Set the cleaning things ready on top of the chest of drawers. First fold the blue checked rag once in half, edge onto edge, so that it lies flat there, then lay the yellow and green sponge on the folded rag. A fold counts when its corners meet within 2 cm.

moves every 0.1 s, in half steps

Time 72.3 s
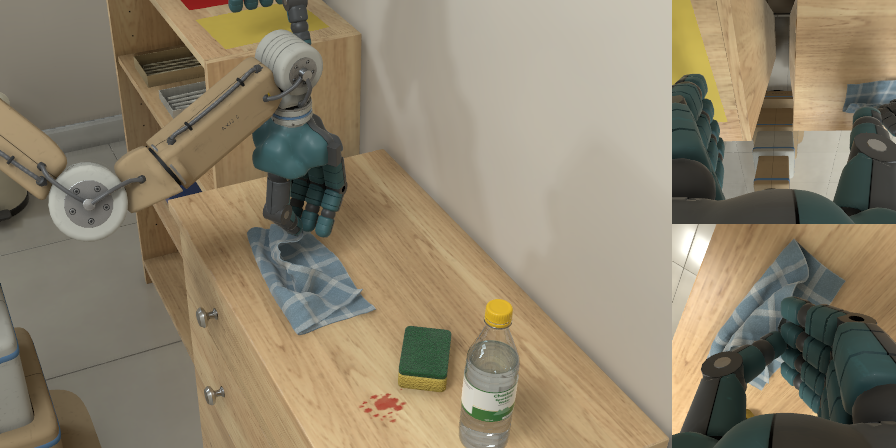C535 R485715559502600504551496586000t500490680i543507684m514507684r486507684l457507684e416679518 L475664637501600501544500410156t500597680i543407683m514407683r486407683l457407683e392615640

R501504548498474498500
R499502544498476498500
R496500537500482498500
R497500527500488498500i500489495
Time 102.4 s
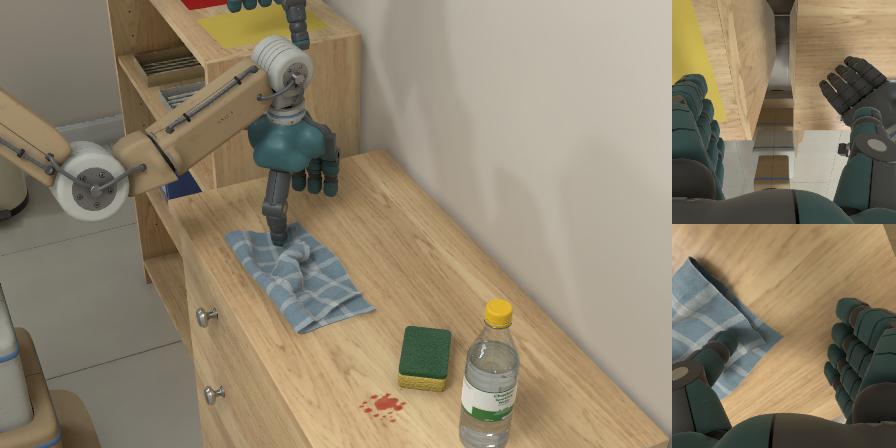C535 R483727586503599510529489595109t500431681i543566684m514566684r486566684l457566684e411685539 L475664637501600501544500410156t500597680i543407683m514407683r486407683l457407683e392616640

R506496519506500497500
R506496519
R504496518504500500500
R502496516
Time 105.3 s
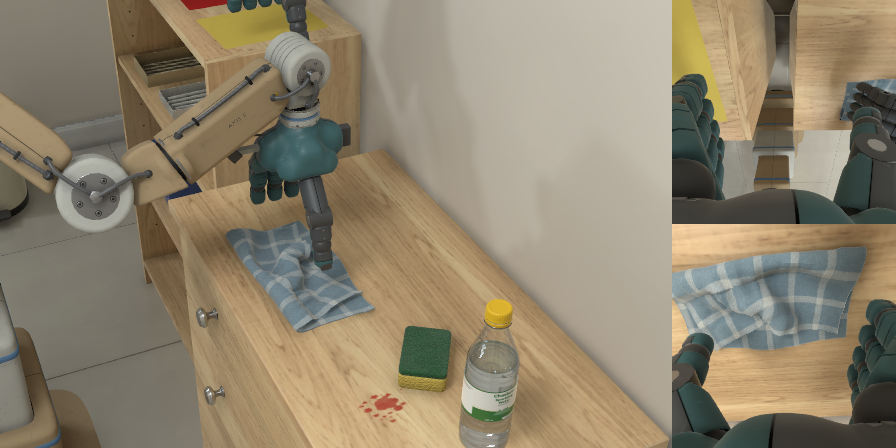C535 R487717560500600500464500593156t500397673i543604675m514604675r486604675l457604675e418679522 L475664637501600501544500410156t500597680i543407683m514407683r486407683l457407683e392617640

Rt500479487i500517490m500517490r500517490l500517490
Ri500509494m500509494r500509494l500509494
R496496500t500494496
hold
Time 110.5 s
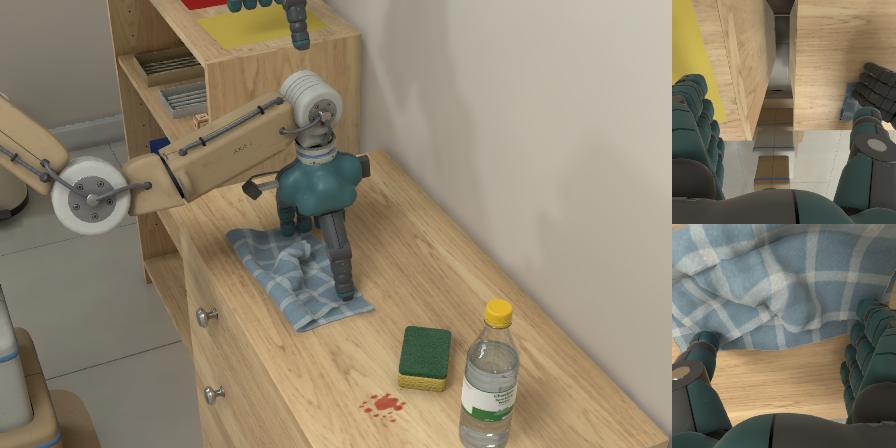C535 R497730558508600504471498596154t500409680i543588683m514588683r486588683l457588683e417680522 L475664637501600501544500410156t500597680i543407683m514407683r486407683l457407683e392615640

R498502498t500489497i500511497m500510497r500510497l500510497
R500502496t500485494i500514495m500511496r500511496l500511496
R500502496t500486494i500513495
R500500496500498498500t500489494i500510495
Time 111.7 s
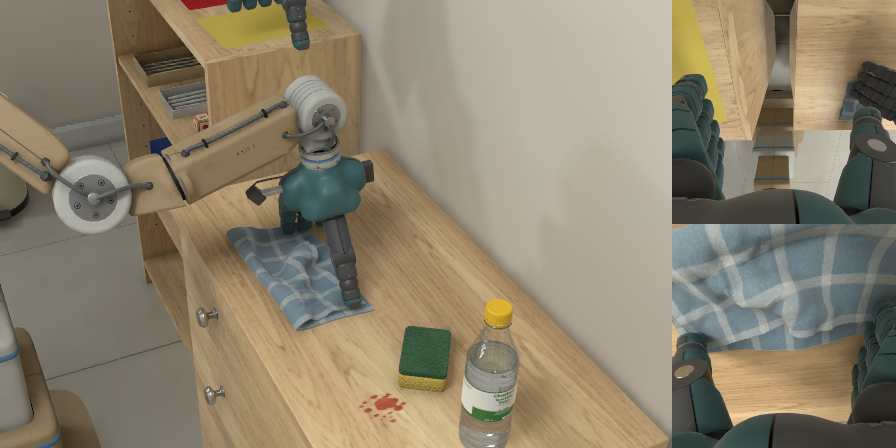C535 R498731556508600504470499595156t500395676i543603678m514603678r486603678l457603678e417679521 L475663637501600501544500410156t500597680i543407683m514407683r486407683l457407683e392616640

Ri500501500
hold
Rt500497497i500507496m500503497r500503497l500503497
R500504500t500491492i500513491m500508493r500508493l500508493
R502506500t500489491i500514490m500508494r500508494l500508494
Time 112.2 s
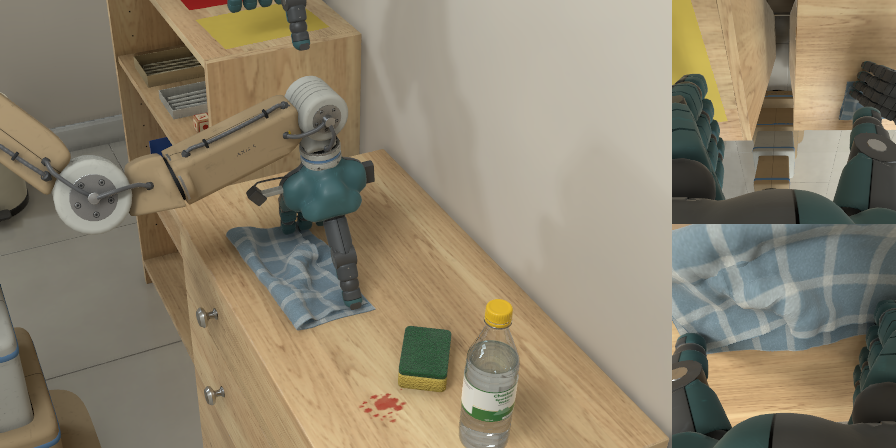C535 R499731556508600503469499595156t500394674i543606675m514606675r486606675l457606675e417679522 L475664637501600501544500410156t500597680i543407683m514407683r486407683l457407683e392615640

R502504502t500489491i500512491
R504500500502500500500t500491493i500506495m500501499r500501499l500501499
R504500500t500495496i500499500m500498501r500498501l500498501
R502500500t500503503i500496503m500495503r500495503l500495503
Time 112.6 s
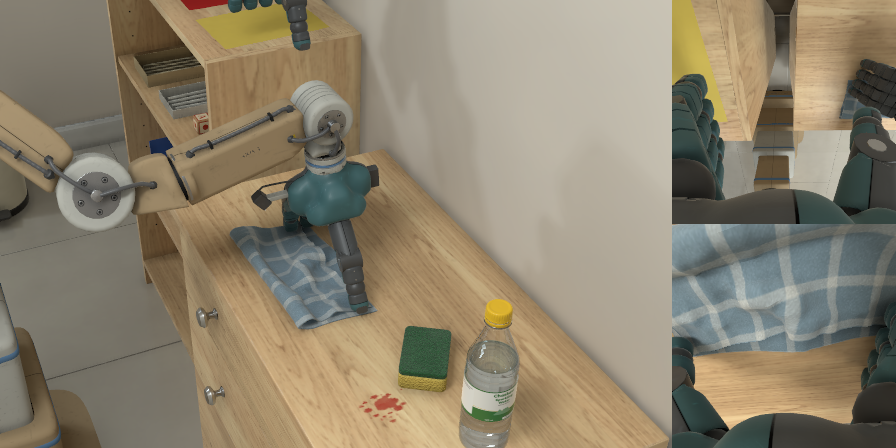C535 R500733556507600504469498595156t500384666i543612671m514612671r486612671l457612671e418678522 L475664637501600501544500410156t500597680i543407683m514407683r486407683l457407683e392616640

Rt500510507i500493504m500493504r500493504l500493504
R498500500500502498500t500517511i500491505m500491505r500491505l500491505
Rt500515509
Rt500510506i500496502m500496502r500496502l500496502
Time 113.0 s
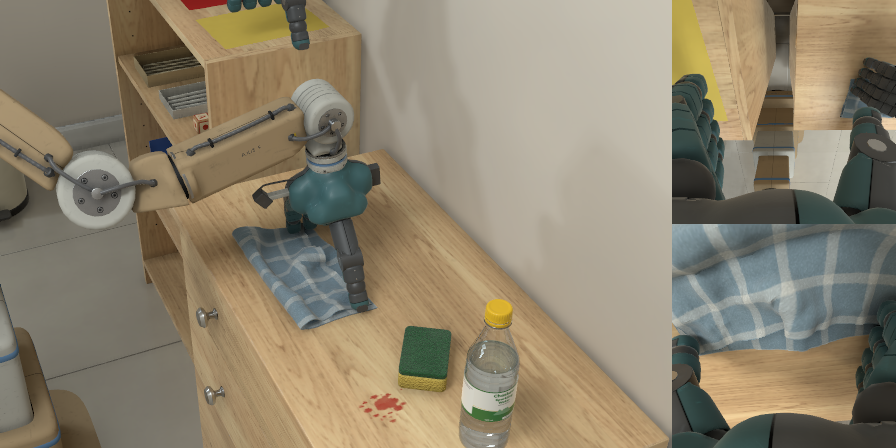C535 R501732556508600504470498595156t500391671i543606675m514606675r486606675l457606675e419677522 L475663637501600501544500410156t500597680i543407683m514407683r486407683l457407683e392616640

Rt500505503
R494508501t500502501i500500501m500500501r500500501l500500501
Rt500499500i500501500m500501500r500501500l500501500
R494506501t500498499
R494502499t500497499
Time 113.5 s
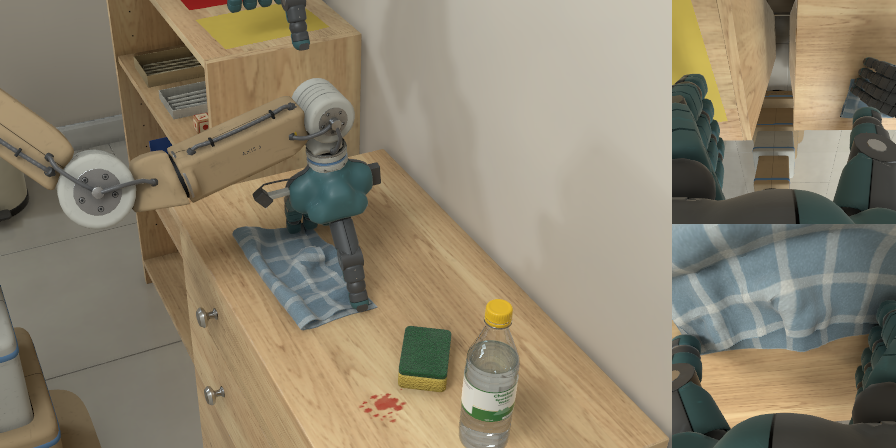C535 R501732556508600504470498595156t500390671i543606675m514606675r486606675l457606675e419677522 L475664637501600501544500410156t500597680i543407683m514407683r486407683l457407683e392615640

R494500499t500497499
R494498499t500497499
hold
Ri500499501m500499501r500499501l500499501
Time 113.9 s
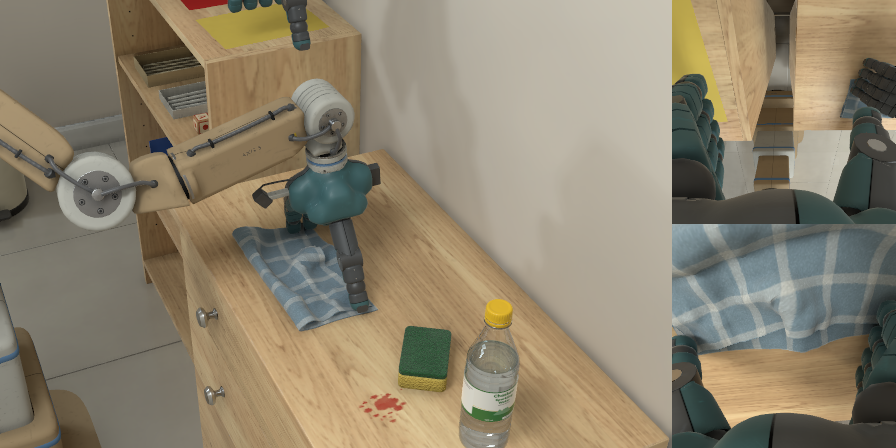C535 R501732556508600505470498595156t500386669i543607675m514607675r486607675l457607675e418678522 L475664637501600501544500410156t500597680i543407683m514407683r486407683l457407683e392616640

Rt500501500
hold
R496498500
Rt500501501i500499501m500499501r500499501l500499501
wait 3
Ri500498501m500498501r500498501l500498501
hold
Ri500499500m500499500r500499500l500499500
R496500502t500498499i500504498m500504498r500504498l500504498
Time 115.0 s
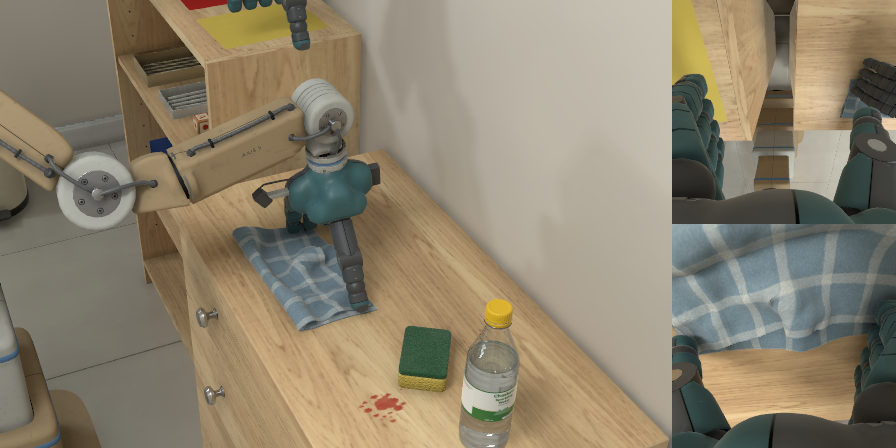C535 R501732556508600505470498595156t500387670i543606676m514606676r486606676l457606676e418678522 L475664637501600501544500410156t500597680i543407683m514407683r486407683l457407683e392616640

R496502502500498500500t500495496i500509494m500509494r500509494l500509494
R496502504t500495495i500510493m500510493r500510493l500510493
Rt500495495i500508493
Rt500496496i500504497
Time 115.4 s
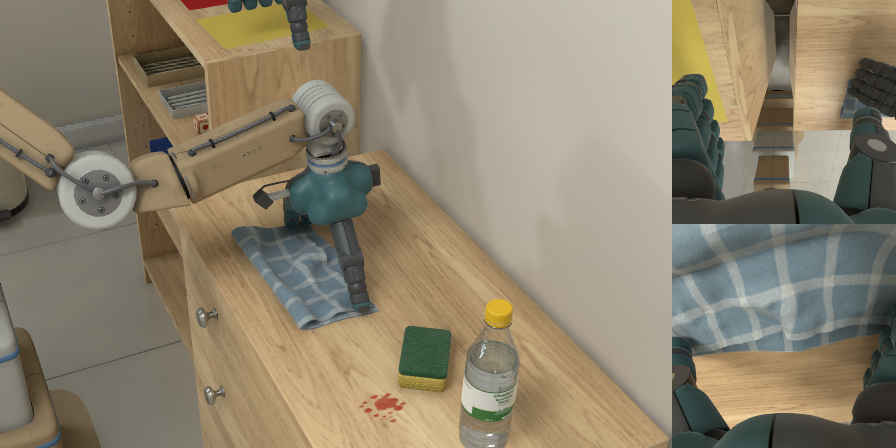C535 R501733557507600505469498595156t500382665i543616669m514616669r486616669l457616669e418678523 L475664637501600501544500410156t500597680i543407683m514407683r486407683l457407683e392616640

R496496500502500500500t500497497
Rt500499499
hold
Rt500501501
hold
R496490500t500505504i500495503m500495503r500495503l500495503
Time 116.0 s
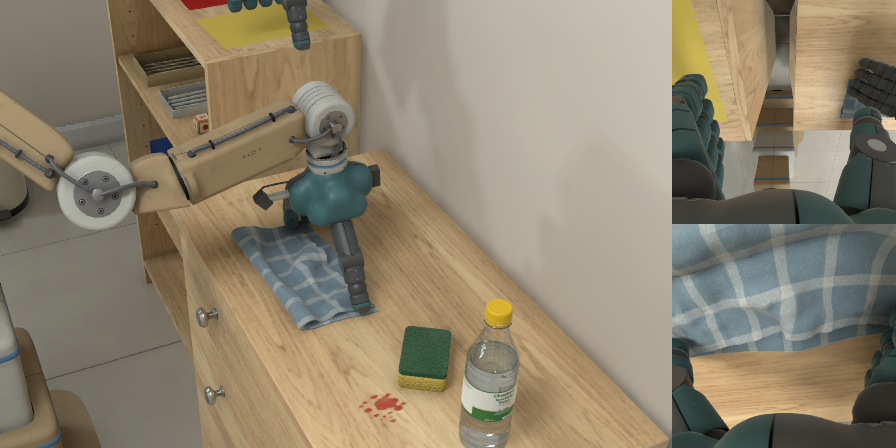C535 R500733557507600506469497595156t500380664i543616669m514616669r486616669l457616669e418678522 L475664637501600501544500410156t500597680i543407683m514407683r486407683l457407683e392616640

R496478500t500510508i500489507m500489507r500489507l500489507
R496468500t500512509i500489508m500489508r500489508l500489508
R494462499t500511509i500489508m500489508r500489508l500489508
R490462499t500511508i500488508m500488508r500488508l500488508
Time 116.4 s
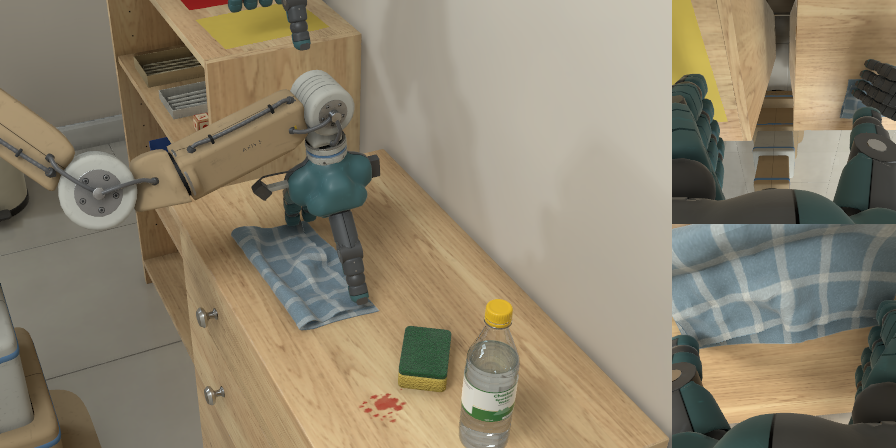C535 R500727557508600505470497595156t500390672i543605676m514605676r486605676l457605676e419677521 L475664637501600501544500410156t500597680i543407683m514407683r486407683l457407683e392616640

R486466498t500511508i500494504m500494504r500494504l500494504
R485474496t500507504i500494503m500494503r500494503l500494503
R487480495t500506503
R490484497t500504502i500497502m500497502r500497502l500497502
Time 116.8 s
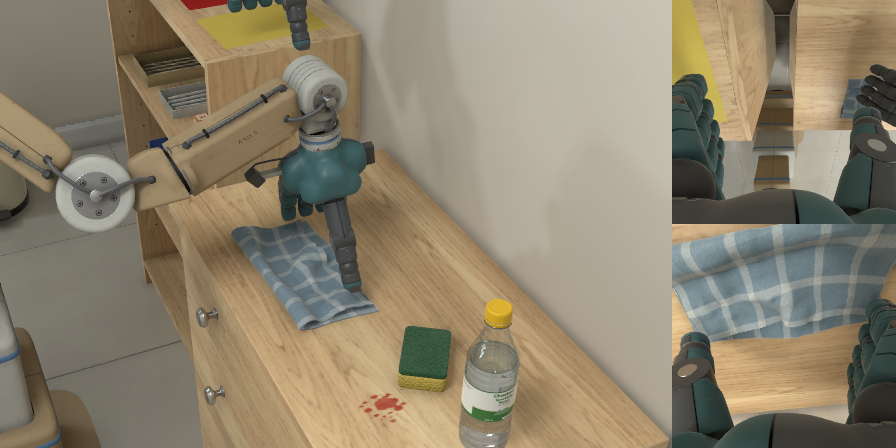C535 R498722556508600506469497595156t500398678i543598681m514598681r486598681l457598681e419677519 L475664637501600501544500410156t500597680i543407683m514407683r486407683l457407683e392616640

hold
hold
hold
hold
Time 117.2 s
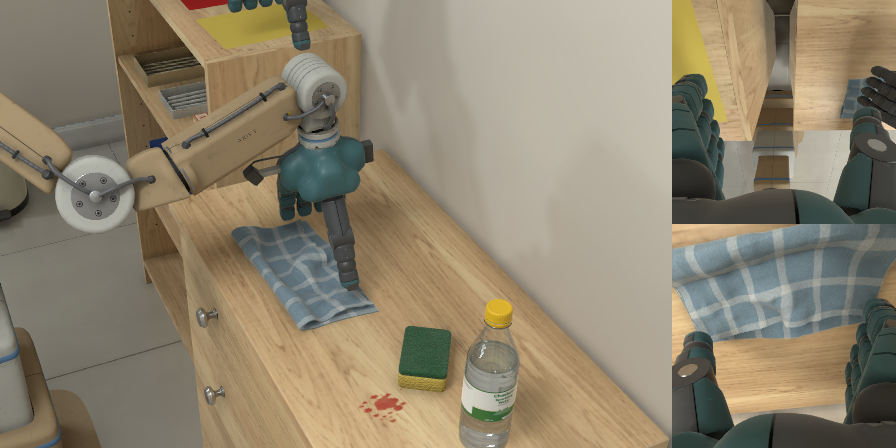C535 R498721556507600506469497595156t500401679i543595683m514595683r486595683l457595683e419676518 L475664637501600501544500410156t500597680i543407683m514407683r486407683l457407683e392616640

R490498503500512498500t500505502i500493501m500493501r500493501l500493501
R484500504502522496500t500510502i500488501m500488501r500488501l500488501
R480502504502526496500t500511501i500489500m500489500r500489500l500489500
R480502504502528496500t500512500i500489500m500489500r500489500l500489500
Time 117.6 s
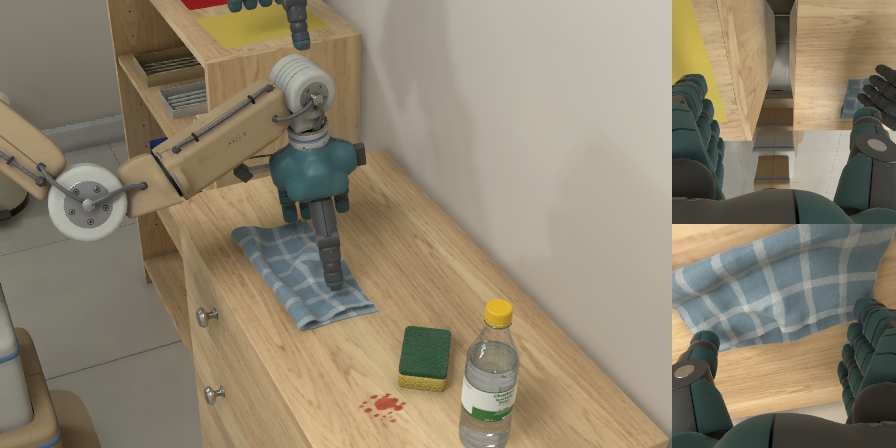C535 R495722557511599505485497599148t500410681i543584684m514584684r486584684l457584684e416679518 L475664637501600501544500410156t500597680i543407683m514407683r486407683l457407683e392616640

R481502506502528496500t500510500i500496500m500496500r500496500l500496500
R483502506502528496500t500503499i500496500m500496500r500496500l500496500
R483504506500528496500t500503500
R484506504500526498500t500501500i500499500m500499500r500499500l500499500
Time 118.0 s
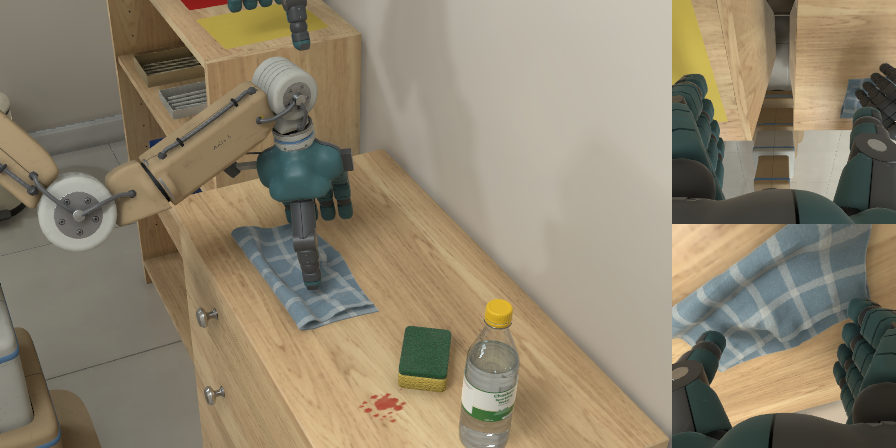C535 R492724558515599502507497600136t500417681i543579684m514579684r486579684l457579684e412683518 L475664637501600501544500410156t500597680i543407683m514407683r486407683l457407683e392616640

R486510504502518498500t500508502i500497501m500497501r500497501l500497501
R486518504502510498500t500500499i500500499m500500499r500500499l500500499
R490520503500506498500t500505501i500498500m500498500r500498500l500498500
R494514501t500499499i500501500m500501500r500501500l500501500
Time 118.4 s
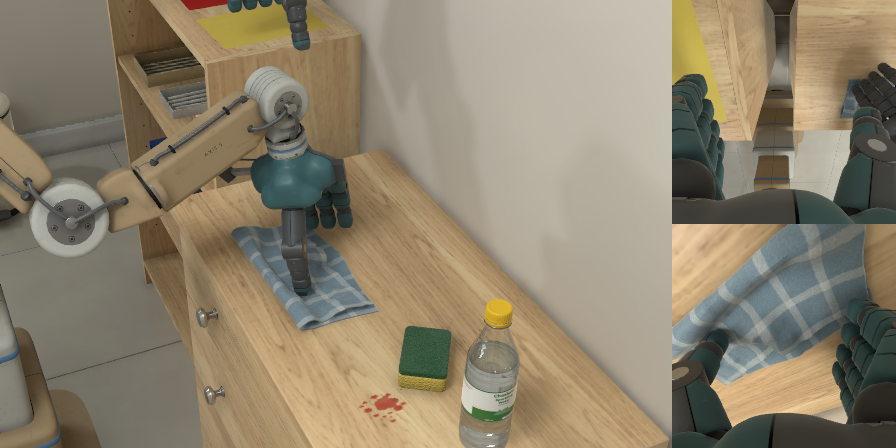C535 R490728558516599502515496599131t500420681i543577684m514577684r486577684l457577684e409686519 L475664637501600501544500410156t500597680i543407683m514407683r486407683l457407683e392616640

R496508500
Ri500501500m500501500r500501500l500501500
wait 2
R498498502t500491500i500507500m500506500r500506500l500506500
R500498504500502500500t500489499i500509500m500507500r500507500l500507500
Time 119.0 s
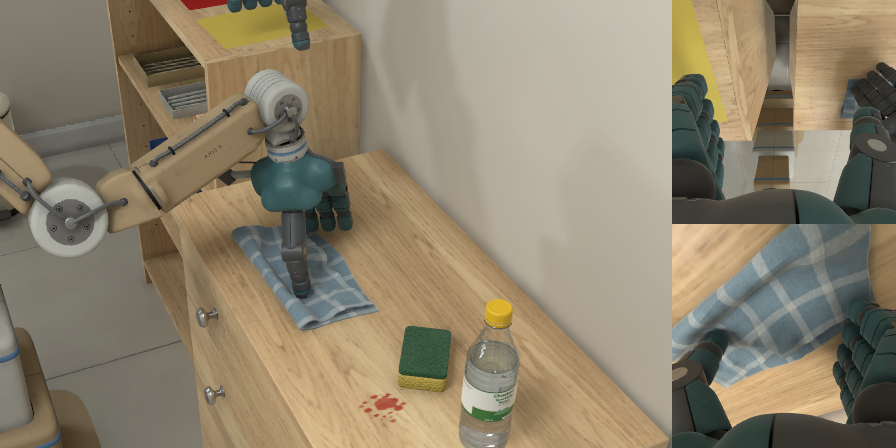C535 R490729558516599501515496599136t500418681i543580684m514580684r486580684l457580684e409686519 L475664637501600501544500410156t500597680i543407683m514407683r486407683l457407683e392616640

R501498506500504500500t500489499i500509499
R501500508500504500500i500506499
R501498506500504500500t500495499i500505499
Rt500499500i500503500
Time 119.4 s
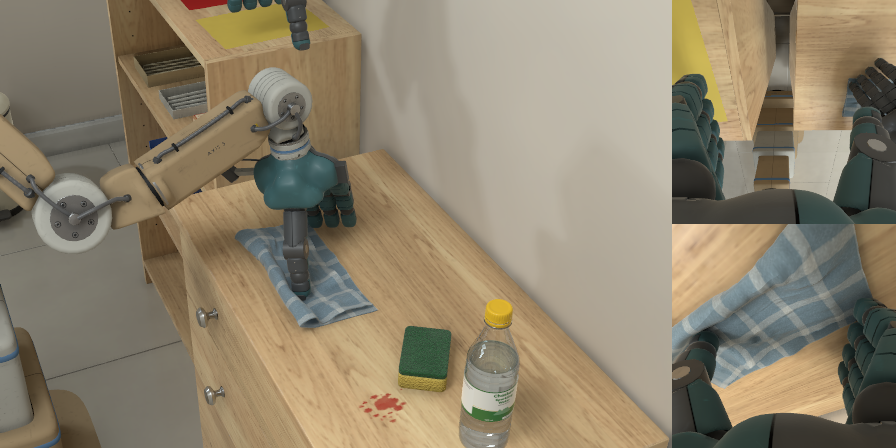C535 R491729560516599501517497598152t500408680i543586684m514586684r486586684l457586684e410686521 L475664637501600501544500410156t500597680i543407683m514407683r486407683l457407683e392616640

Rt500505501i500499500m500498500r500498500l500498500
Rt500510503i500497501m500497501r500497501l500497501
Rt500514504i500495501m500495501r500495501l500495501
Rt500511503
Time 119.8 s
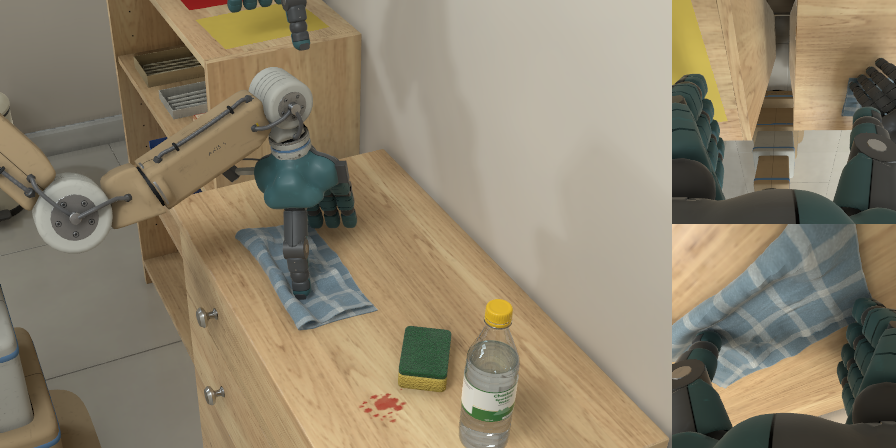C535 R491729559516599500518497598145t500413681i543584684m514584684r486584684l457584684e410686521 L475664637501600501544500410156t500597680i543407683m514407683r486407683l457407683e392616640

Rt500507502i500498500m500498500r500498500l500498500
Rt500503501
Rt500501500
R496488500t500509502i500497501m500497501r500497501l500497501
R496466500t500519504i500492502m500492502r500492502l500492502
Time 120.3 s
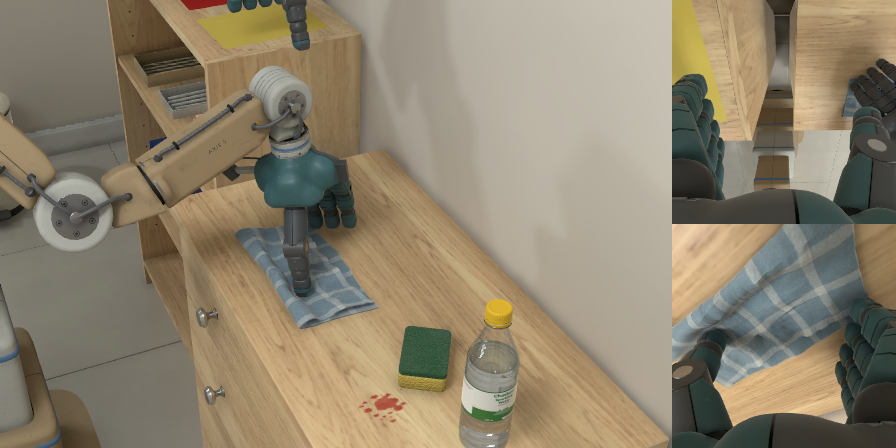C535 R491728560515599500518497598138t500418682i543582684m514582684r486582684l457582684e410686521 L475664637501600501544500410156t500597680i543407683m514407683r486407683l457407683e392615640

R488452497504504500500t500526503i500489502m500489502r500489502l500489502
R472454497504512500500t500522502
R461470496504520502500t500487496i500505498m500505498r500505498l500505498
R474484499504516502500t500486495i500502498m500502498r500502498l500502498 L484498502500500498500
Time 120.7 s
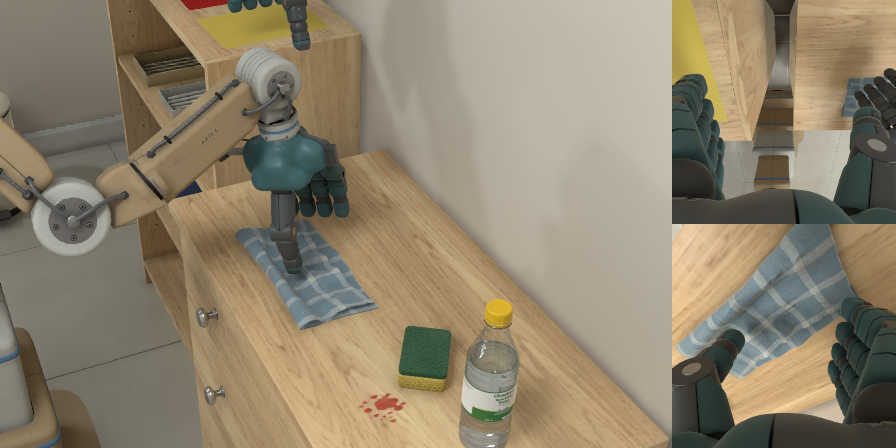C535 R486720559516599502526494596110t500437685i543573686m514573686r486573686l457573686e409686518 L475664637501600501544500410156t500597680i543407683m514407683r486407683l457407683e392616640

Rt500491495i500496498m500496498r500496498l500496498 L486498502
Rt500501497i500492499m500492499r500492499l500492499
Rt500506498i500491499m500491499r500491499l500491499
Rt500509499i500490499m500490499r500490499l500490499
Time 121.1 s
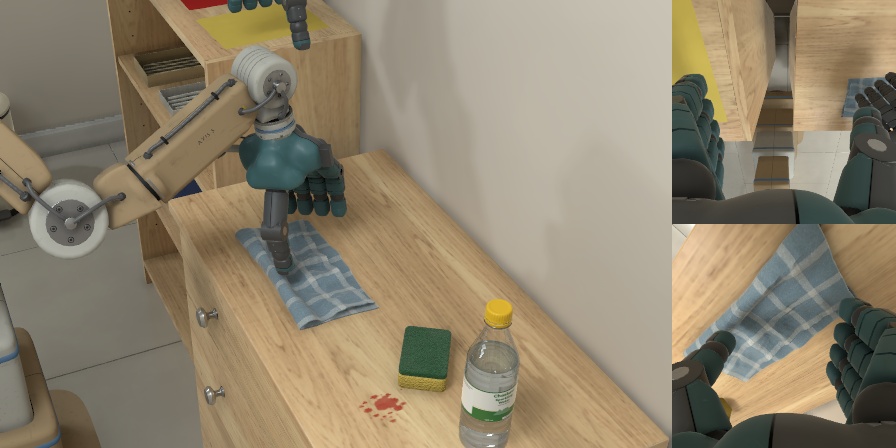C535 R486720559515599502529493596113t500429681i543568684m514568684r486568684l457568684e409686517 L475664637501600501544500410156t500597680i543407683m514407683r486407683l457407683e392617641

Rt500501500i500499500m500499500r500499500l500499500
Rt500513500i500494500m500494500r500494500l500494500 L486498502
Rt500503500
Rt500504500
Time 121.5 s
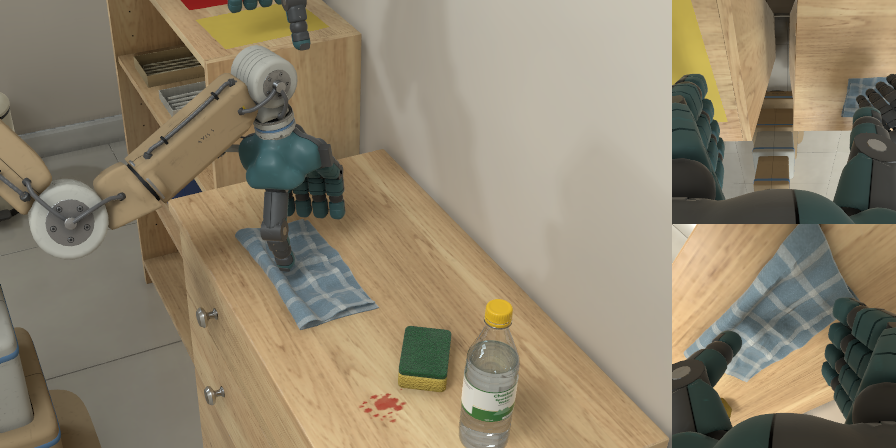C535 R486720559515599502529493596099t500437681i543562684m514562684r486562684l457562684e409686517 L475664637501600501544500410156t500597680i543407683m514407683r486407683l457407683e392617641

Rt500505500
R496496500t500500499
R488496499502508500500t500505500i500497500m500497500r500497500l500497500
R475496497504516500500t500499500i500499500m500499500r500499500l500499500
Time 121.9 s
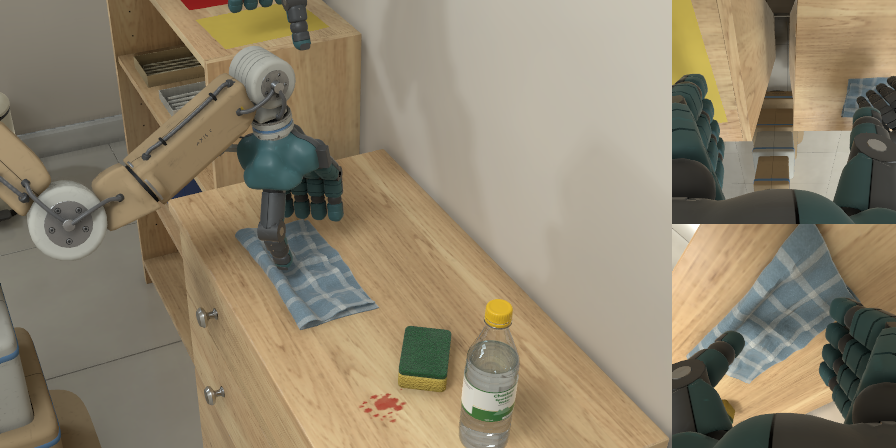C535 R484720559515599502533493594093t500440681i543559683m514559683r486559683l457559683e409686517 L475664637501600501544500410156t500597680i543407683m514407683r486407683l457407683e392617641

R465498496504524502500t500499500
R459498495506528503500
R457500493508530503500
R457500493508532501500
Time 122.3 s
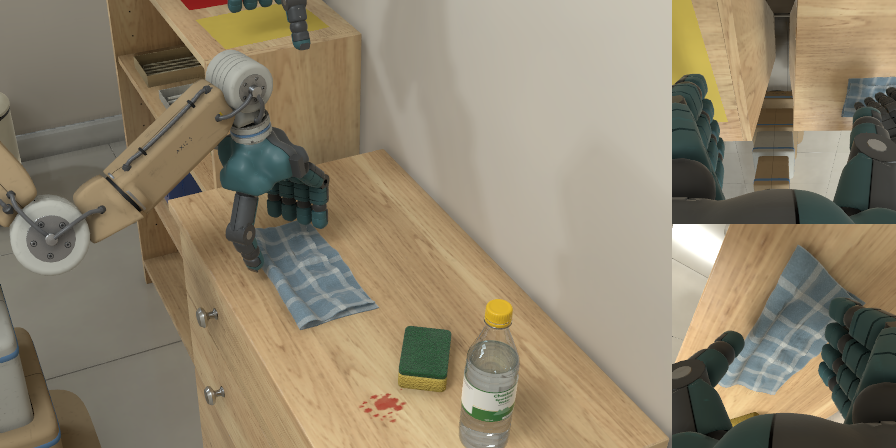C535 R476721557515599504552488584094t500439681i543559683m514559683r486559683l457559683e404689513 L475664637501600501544500410156t500597680i543407683m514407683r486407683l457407683e392616641

R455500493506534503500
R455498493506532503500
R455500493506532503500
R455500493508532503500
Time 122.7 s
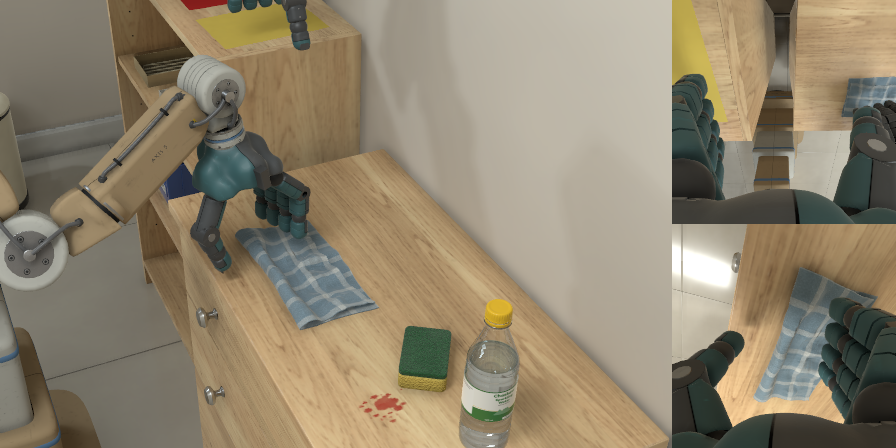C535 R467721556515599505572485568094t500439681i543559683m514559683r486559683l457559683e397692508 L475664637501600501544500410156t500597680i543407683m514407683r486407683l457407683e392616641

R457500495508532503500
R459500493506532503500
R461508494506528503500
R465516496504524504500
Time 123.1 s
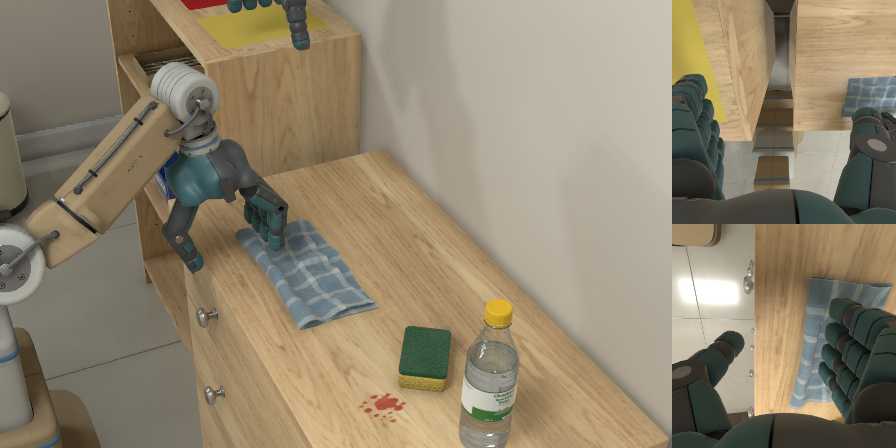C535 R458723554515599507586483548094t500439681i543559683m514559683r486559683l457559683e390695504 L475664637501600501544500410156t500597680i543407683m514407683r486407683l457407683e392616641

R475528497500514504500
R484536498498504504500
R492532499
R494522499500498502500
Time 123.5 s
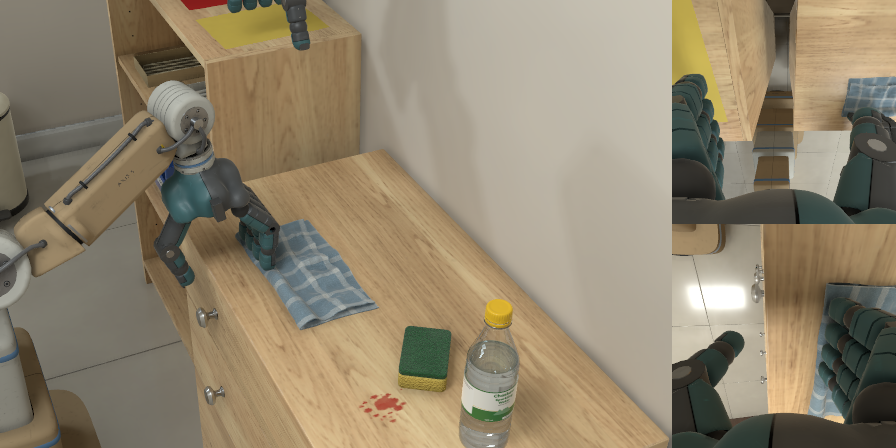C535 R456731554513599506588486545094t500439681i543559683m514559683r486559683l457559683e385698506 L475664637501600501544500410156t500597680i543407683m514407683r486407683l457407683e392616641

R496510498
R496500500500500500500
hold
R498496500
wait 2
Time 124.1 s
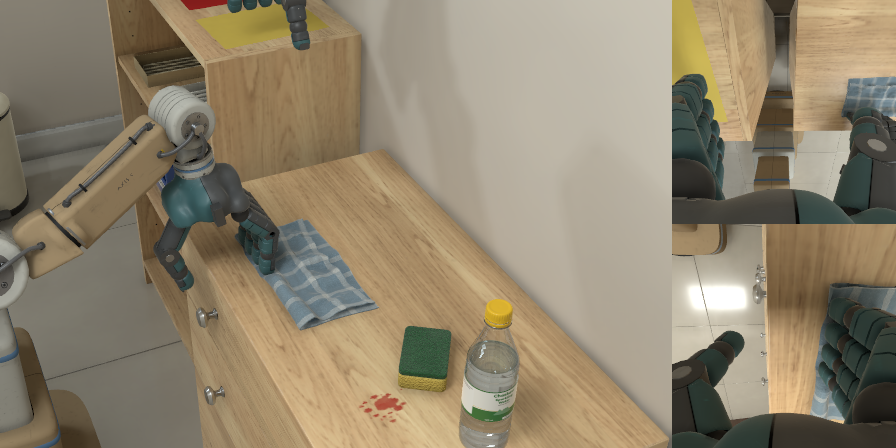C535 R455732553512599507588486545094t500439681i543559683m514559683r486559683l457559683e384698505 L475664637501600501544500410156t500597680i543407683m514407683r486407683l457407683e392616641

hold
R500476498500500498500
R503454492
R515450472
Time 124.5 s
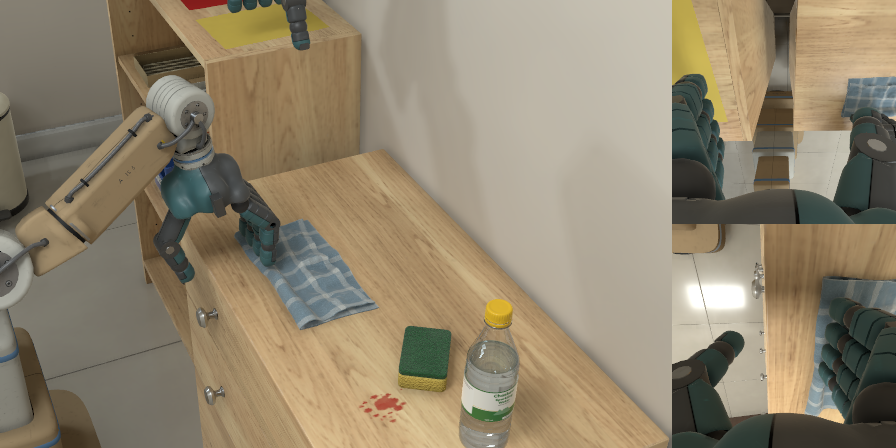C535 R456726552513599507588485545094t500439681i543559683m514559683r486559683l457559683e386696503 L475664637501600501544500410156t500597680i543407683m514407683r486407683l457407683e392616641

R528462448
R537478431
R538490425
R538498425
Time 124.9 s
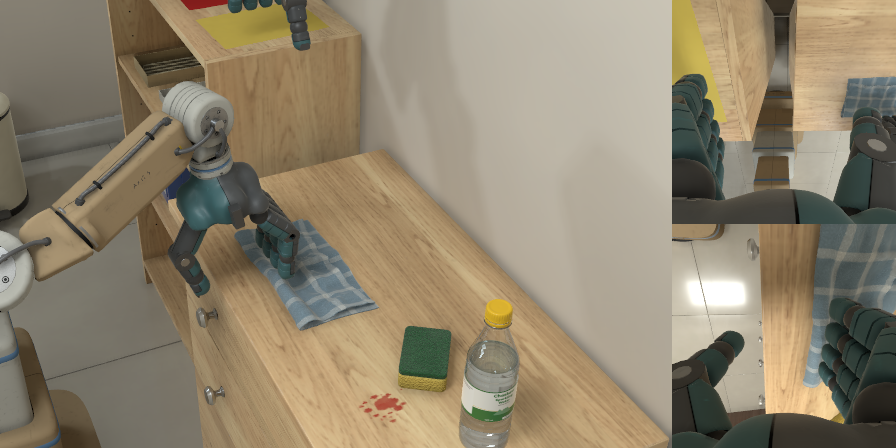C535 R464722539513599506588486545094t500439681i543559683m514559683r486559683l457559683e393685486 L475664637501600501544500410156t500597680i543407683m514407683r486407683l457407683e392616641

R536502427500500500500
R526520443
R514538462
R502540482
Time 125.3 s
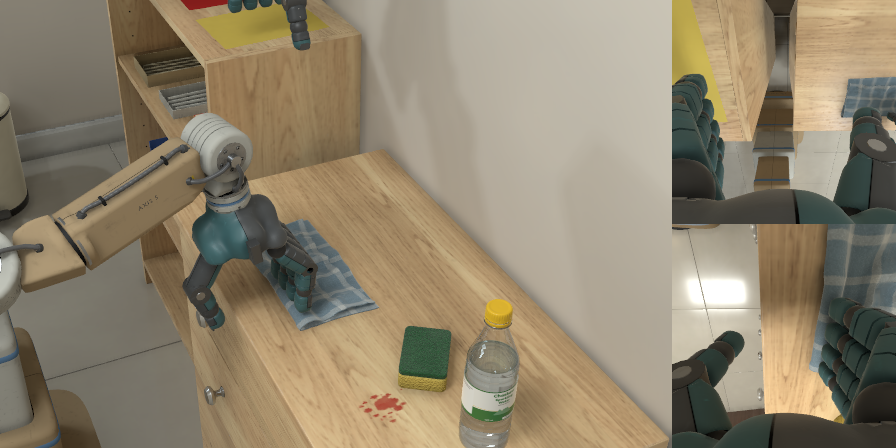C535 R470729526512599507588486545094t500439681i543559683m514559683r486559683l457559683e393678477 L475664637501600501544500410156t500597680i543407683m514407683r486407683l457407683e392617641

R497530492
R496514498
R496502500
R496498500498500500500
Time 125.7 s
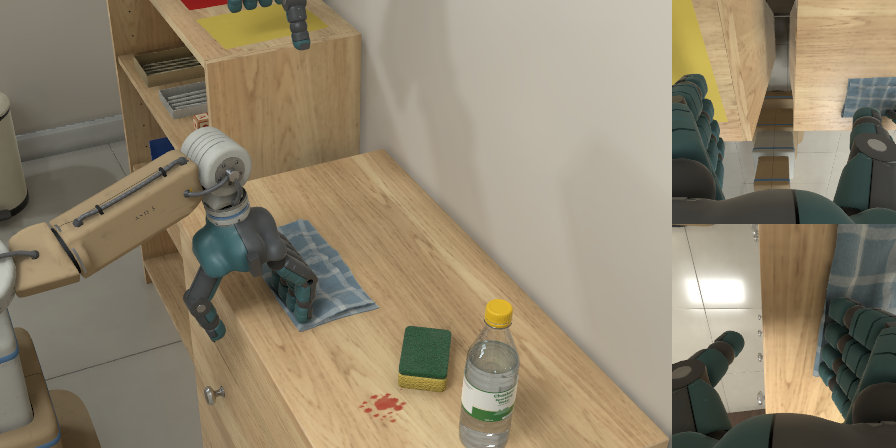C535 R470732525513599507588486545094t500439681i543559683m514559683r486559683l457559683e391680478 L475664637501600501544500410156t500597680i543407683m514407683r486407683l457407683e392616641

hold
hold
R498476500t500497500i500502500m500502500r500502500l500502500
R500450498t500492500i500508500m500508500r500508500l500509500
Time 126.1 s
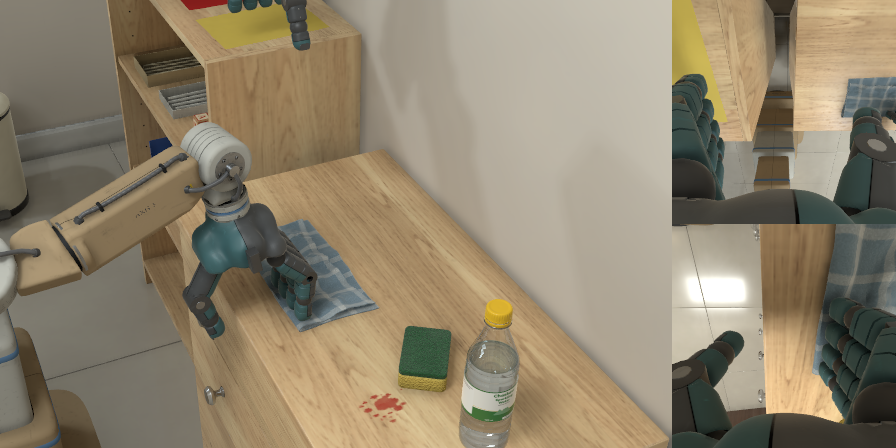C535 R470731525513599506588486545095t500438681i543559683m514559683r486559683l457559683e392679478 L475664637501600501544500410156t500597680i543407683m514407683r486407683l457407683e392616641

R511428495500498500500t500491500m500508500r500508500
R523420489500496498500l500506500
R536436484495486492500 L488498501
R548460478490476487500
